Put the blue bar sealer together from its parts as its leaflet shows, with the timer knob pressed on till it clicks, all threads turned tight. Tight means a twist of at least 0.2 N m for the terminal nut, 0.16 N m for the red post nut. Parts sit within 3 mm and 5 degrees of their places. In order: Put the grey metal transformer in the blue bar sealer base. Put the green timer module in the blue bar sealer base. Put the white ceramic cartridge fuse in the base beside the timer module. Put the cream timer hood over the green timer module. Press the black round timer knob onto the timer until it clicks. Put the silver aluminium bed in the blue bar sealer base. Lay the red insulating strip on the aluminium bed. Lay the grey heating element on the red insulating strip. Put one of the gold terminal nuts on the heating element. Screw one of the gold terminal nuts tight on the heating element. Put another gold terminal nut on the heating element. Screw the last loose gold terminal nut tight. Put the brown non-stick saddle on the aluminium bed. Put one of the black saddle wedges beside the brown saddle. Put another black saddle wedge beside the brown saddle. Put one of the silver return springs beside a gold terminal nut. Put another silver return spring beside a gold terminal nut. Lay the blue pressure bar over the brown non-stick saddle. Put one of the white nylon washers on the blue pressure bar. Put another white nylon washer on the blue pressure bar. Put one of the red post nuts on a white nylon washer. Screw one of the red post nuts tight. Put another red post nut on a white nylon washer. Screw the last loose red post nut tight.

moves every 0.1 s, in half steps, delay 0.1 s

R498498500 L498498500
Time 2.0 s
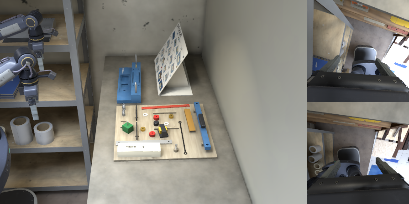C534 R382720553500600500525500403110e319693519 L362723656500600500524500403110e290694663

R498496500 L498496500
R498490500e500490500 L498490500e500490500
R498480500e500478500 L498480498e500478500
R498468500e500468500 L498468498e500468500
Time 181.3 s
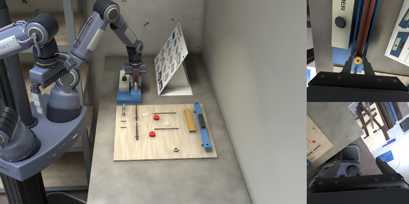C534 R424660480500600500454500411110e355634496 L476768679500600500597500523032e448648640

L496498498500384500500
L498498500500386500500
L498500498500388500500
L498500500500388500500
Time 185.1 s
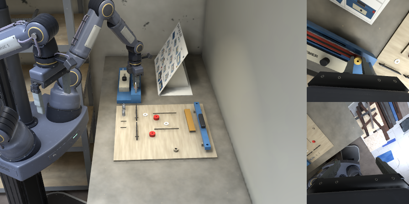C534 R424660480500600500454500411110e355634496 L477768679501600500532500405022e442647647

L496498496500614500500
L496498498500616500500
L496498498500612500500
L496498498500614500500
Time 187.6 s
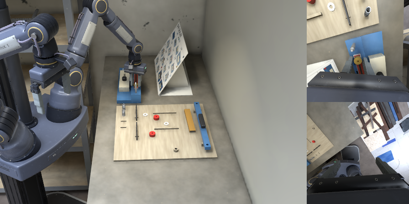C534 R424660480500600500454500411110e355634496 L476768679500600500402500520031e435647655

L496500500500384500500
L498500500500386500500
L498498500500386500500
L498498500500384500500
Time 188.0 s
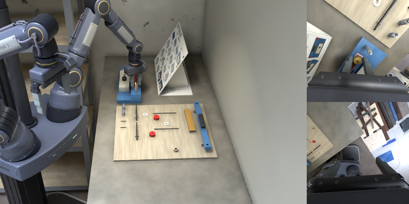C534 R424660480500600500454500411110e355634496 L476768679500600500420500440031e437647652

L498498500500386500500
L498500498500386500500
L498498500500386500500
L498498500500384498500
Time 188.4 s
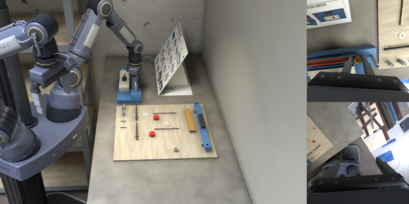C534 R424660480500600500454500411110e355634496 L476768679500600500491500400031e440647648

L498498500500386498500
L496500498498384500500
L498498498498388500500
L498498500500384500500
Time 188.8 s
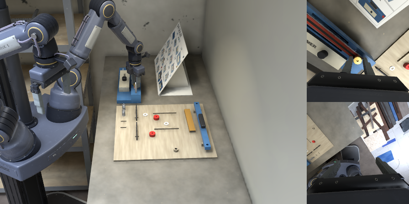C534 R424660480500600500454500411110e355634496 L476768679500600500569500427031e444647645

L498498500500386500500
L498498500500386500500
L498498500500386500500
L496498500500384500500
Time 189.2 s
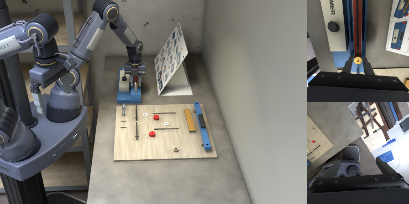C534 R424660480500600500454500411110e355634496 L476768679500600500600500503031e448648640

L496500500500386500500
L498500500500384498500
L498498500500386498500
L498498498500388500500
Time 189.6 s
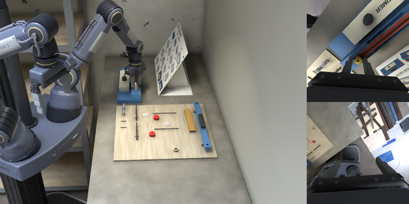C534 R424660480500600500454500411110e355634496 L476768679500600500564500577031e453649635

L498498498500386500500
L498498500500384500500
L496500500500386500500
L498500500500386500500
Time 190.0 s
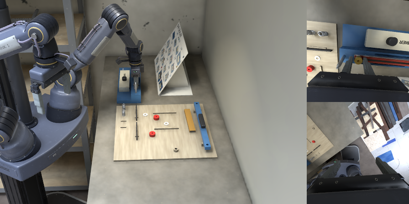C534 R424660480500600500454500411110e355634496 L476768679500600500485500599031e459652628

L498498500500388500500
L498498500500392498480
L498498500500420498500
L498500500500452500500
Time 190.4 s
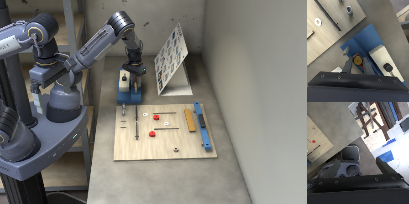C534 R424660480500600500454500411110e355634496 L476768679500600500417500556031e465657621

L498500500500478500500
hold
hold
hold
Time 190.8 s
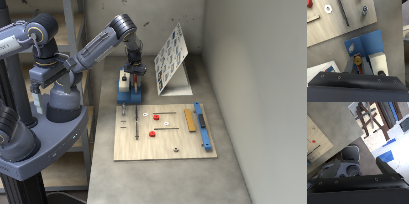C534 R424660480500600500454500411110e355634496 L476768679500600500407500536024e467659620

hold
L498500500500546500500
L498500500500592500500
L498500500500614500500
L498498500500614500500
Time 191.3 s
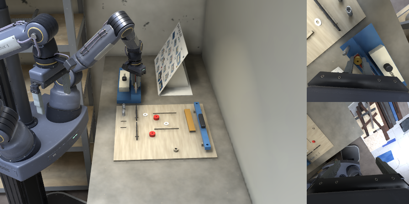C534 R424660480500600500454500411110e355634496 L476768679500600500430500572024e464657622

L498498498500612500500
L498498498500612500500
L498498498500614500500
L498498498500614500500
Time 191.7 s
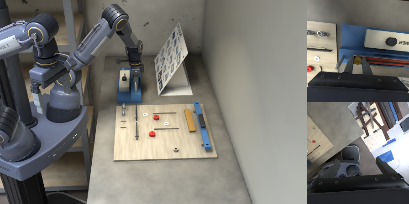C534 R424660480500600500454500411110e355634496 L476768679500600500505500600024e458652629

L498498498500614500500
L498498498498614500500
L498498496498614500500
L498498496500612500500
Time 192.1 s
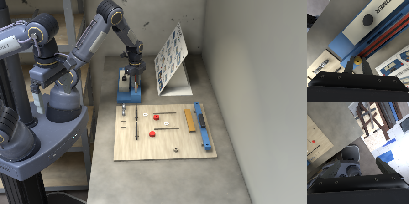C534 R424660480500600500454500411110e355634496 L476768679500600500578500563024e452649636

L498498496500612500500
L498498496498612500500
L498498496498612500500
L498498496498614500500
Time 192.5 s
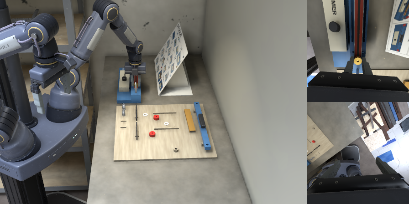C534 R424660480500600500454500411110e355634496 L476768679500600501599500486024e447647641

L496498496500616500500
L496498496500612500500
L496498496500610500500
L496498496500614502500
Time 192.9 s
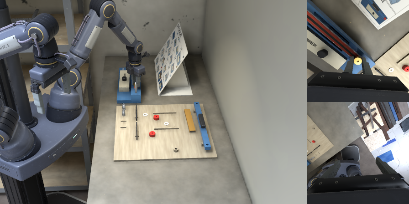C534 R424660480500600500454500411110e355634496 L477768679501600500556500417024e443647645

L496498496500614502500
L496498496500612500500
L496498498500612500500
L496498498500612500500
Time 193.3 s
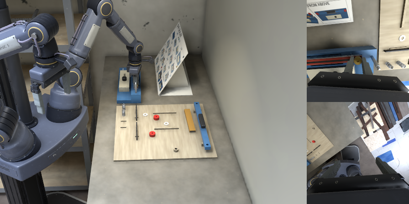C534 R424660480500600500454500411110e355634496 L477768679501600500476500403024e440647649

L496498498500614500500
L496498498500614500500
L496498498500612500500
L496498498502612500500
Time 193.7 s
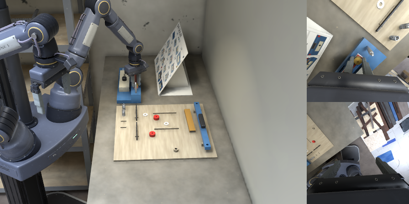C534 R424660480500600500454500411110e355634496 L477768679500600500412500452024e437647652

L496498500502594500500
L496498500500568500500
L496498500500536500500
hold
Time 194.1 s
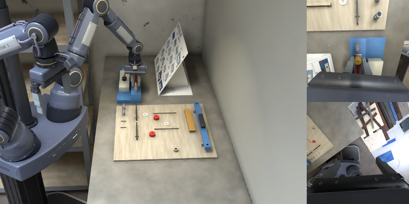C534 R424660480500600500454500411110e355634496 L476768679500600500401500510023e435647654

hold
L498498498500500500510
L498498498500500500509
hold
hold
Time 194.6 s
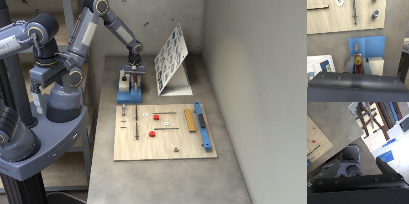C534 R424660480500600500454500411110e355634496 L476768679500600500401500512026e435647655

L498498500
hold
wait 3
L504472498
L516450493
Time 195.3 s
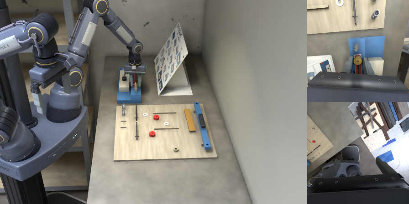C534 R424660480500600500454500411110e355634496 L476768679500600500401500512031e435647655

L552454476500498500500
L591472459500496500500
L614492445500492500500
L618502441500490500508
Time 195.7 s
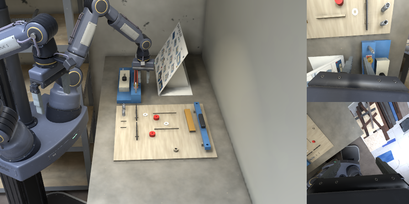C534 R424660480500600500454500411110e355634496 L491760673500600500401500510031e436646652

L615506433500490500500
L613508427500490498500
L606508418500490498500
L598508413500490500500
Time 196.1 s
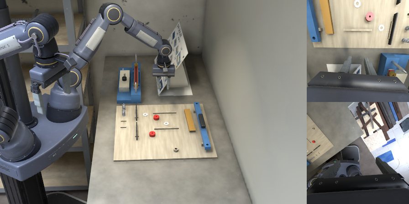C534 R425660480500600500454500411110e355634496 L516762659500600500400500503039e451655650

L591506401500492500500
L583506396500492498500
L575506396500492498500
L565510405500492498500
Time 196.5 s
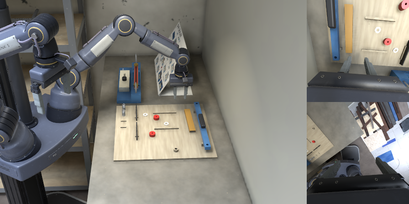C534 R424660480500600500454500411110e355634496 L535764638500600500400500496039e466665641

L547520428
L525528460
L507520485
hold
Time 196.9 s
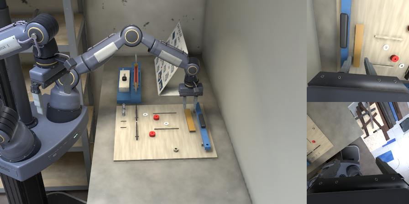C534 R424660480500600500454500411110e355634496 L545768625500600500400500493039e474673632

L498498500
hold
L498502500
L498524502
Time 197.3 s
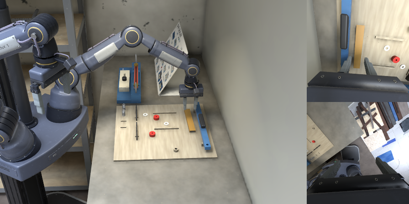C534 R424660480500600500454500411110e355634496 L545769625500600500400500493039e475674632

L498546502
L498554502
L498548502
L498540502
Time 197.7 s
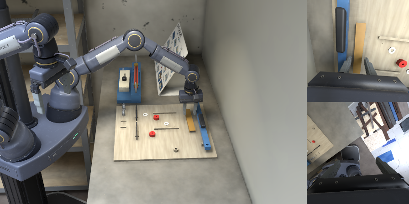C534 R424660480500600500454500411110e355634496 L545778625500600500400500493039e477678632

L498532500
L498518498
hold
L498498500
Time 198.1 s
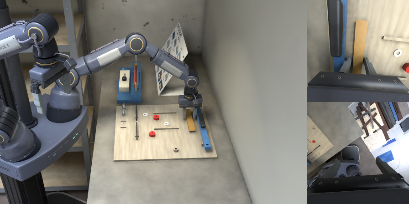C534 R424660480500600500454500411110e355634496 L545784625500600500400500493039e479683632

L498498500500500500481
hold
hold
hold
hold
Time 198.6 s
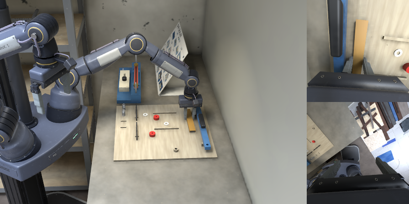C534 R424660480500600500454500411110e355634496 L545784625500600500400500493029e479683632

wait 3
L488474503
L473454510
L440452530
L406464553
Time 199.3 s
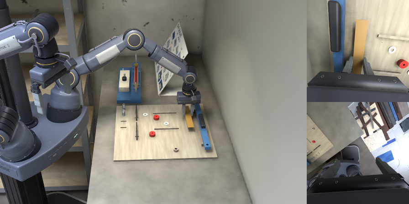C534 R424660480500600500454500411110e355634496 L541779627501600500400501493029e477678633

L395472574
L398474588
L409474595500502502500
L411474605
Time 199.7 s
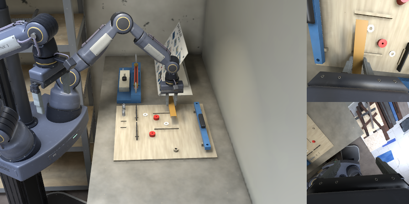C534 R424660480500600500454500411110e355634496 L520773643501600500400501494029e463663642

L418474608
L422474612500502500500
L426474616
L428476616
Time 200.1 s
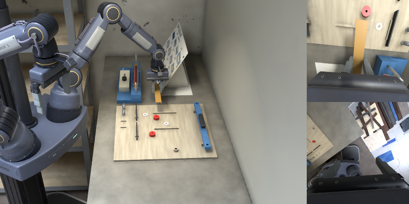C534 R424660480500600500454500411110e355634496 L503768666501600500400501495029e450655651

L432476613500502500500
L430476617
L430474617
L430478615
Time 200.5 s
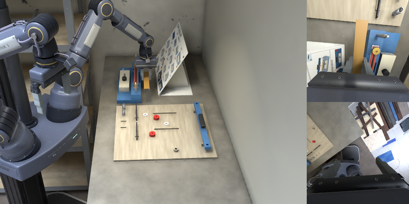C534 R424660480500600500454500411110e355634496 L488763690500600500400500496029e440652657

L439490603500502500500
L446506588
L466524555
L484532523
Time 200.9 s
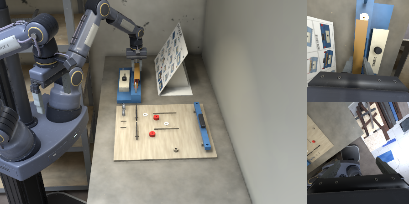C534 R424660480500600500454500411110e355634496 L476762711500600500400500497029e435655664

L496522504
L498508498
hold
hold
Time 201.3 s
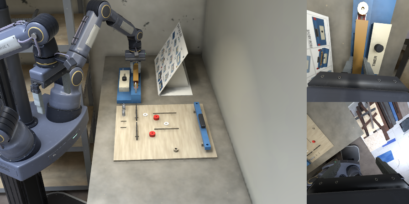C534 R424660480500600500454500411110e355634496 L475767712500600500400500497029e436658667

hold
L498502498
L498506498498500500500
L498508498
L498506500498500500500
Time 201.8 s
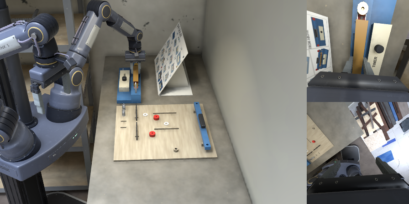C534 R424660480500600500454500411110e355634496 L475768712500600499400500497029e436658667

L498508498498500500500
L498508498
L498506498
L498508498
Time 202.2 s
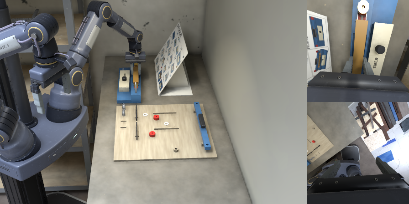C534 R424660480500600500454500411110e355634496 L475769712500600499400500497029e437659668

L498508500
L498498500500500500500
L498498502
hold
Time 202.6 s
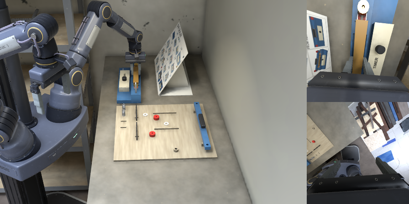C534 R424660480500600500454500411110e355634496 L475769712500600499400500497029e437659668

hold
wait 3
L498498500498500500500
L498498498
hold
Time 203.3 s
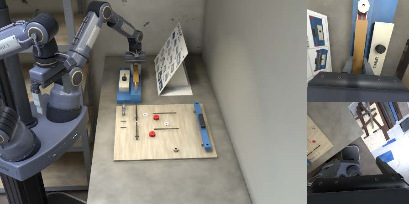C534 R424660480500600500454500411110e355634496 L475769713500600498400500497029e437660668

L498502498
L498502498
L498504500
L498504500
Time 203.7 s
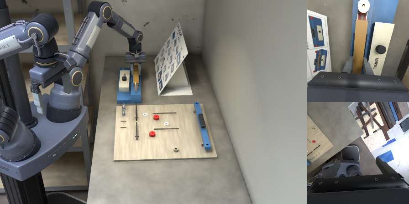C534 R424660480500600500454500411110e355634496 L476770712500600498400500497029e437660669

hold
L496502498
L496504498
hold
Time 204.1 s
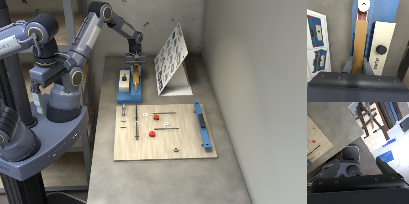C534 R424660480500600500454500411110e355634496 L475771712500600498400500497029e437661669

L498502498
hold
hold
L498498500500500500500
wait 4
L498498498500500500510
L498498498500500500507
hold
hold
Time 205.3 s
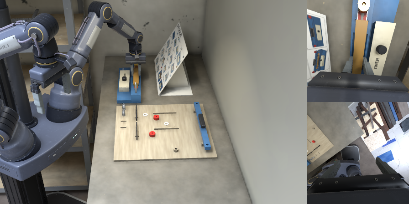C534 R424660480500600500454500411110e355634496 L476771712500600498400500497029e437661669

hold
hold
hold
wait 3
L500478494
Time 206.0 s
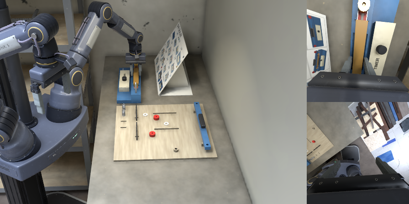C534 R424660480500600500454500411110e355634496 L476771712500600498400500497036e437661669

L503458484
L519454454
L534466419
L545482398
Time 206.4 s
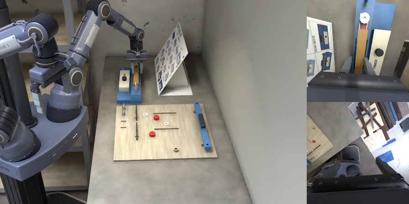C534 R424660480500600500454500411110e355634496 L479764706500600499400500497036e436656665

L546494388500500500483
L545502382
L539502381
L533502381500498500500
